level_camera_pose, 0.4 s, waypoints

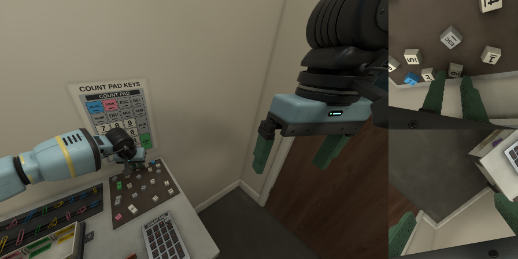R 174 168 176, 0 100 0, -100 0 -9, 110. L -265 442 448, -4 93 38, -100 -1 -8, 22. Base. Camera 473, 0 49 87, 100 0 0
R544542294500600500400500491110 L434611362496593538400499492022 B500500500

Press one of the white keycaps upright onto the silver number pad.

L434612362
